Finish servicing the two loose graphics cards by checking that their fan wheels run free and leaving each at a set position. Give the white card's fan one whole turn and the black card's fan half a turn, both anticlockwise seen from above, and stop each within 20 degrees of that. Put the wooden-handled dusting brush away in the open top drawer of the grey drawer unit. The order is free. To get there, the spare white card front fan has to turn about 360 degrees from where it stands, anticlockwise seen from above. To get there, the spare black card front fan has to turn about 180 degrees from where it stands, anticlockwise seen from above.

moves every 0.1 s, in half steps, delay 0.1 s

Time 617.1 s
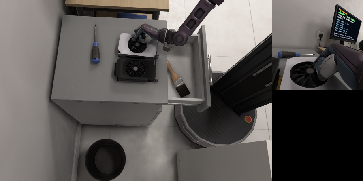C573 R509718377427566482440450562000t518537567i515540604m505536562r492534556l481533550e591654401

Ri500501500
R497502492
R494502487i500502501
R489502479i500501500
R490502473i499502501
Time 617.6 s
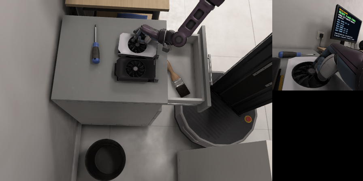C573 R508718375427566482440450562000t518537567i515540605m505536562r492534556l481533550e590655401

R493502467
R501502460i499502501
R511502458
R519502461i500499500
R528502468
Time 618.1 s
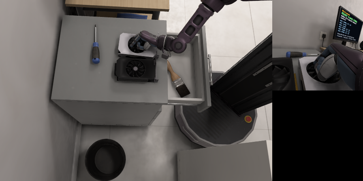C573 R508718367427566482440450562000t518537567i514543606m505536562r492534556l481533550e590658397

R535502477
R541502486i500497499
R542502496
R539502507i500498499
R537502517
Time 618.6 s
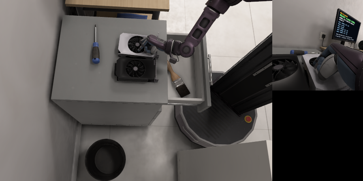C573 R517718364427566482440450562000t518537567i514541605m505536562r492534556l481533550e594659397

R530502526
R522502531
R513502537
R505502538
R493502539
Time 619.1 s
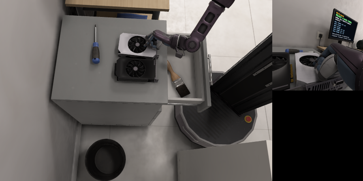C573 R522718371427566482440450562000t518537567i515539604m505536562r492534556l481533550e598657402

R482502535
R474502530
R467502523
R461502513500500500500
R460502503
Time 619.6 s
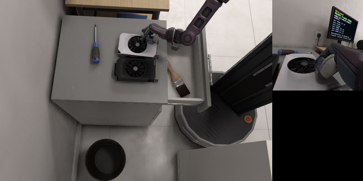C573 R517718378427566482440450562000t518537567i515539604m505536562r492534556l481533550e596654404

R465502495
R472502490
R480502487
R487502490i500502500
R493502493
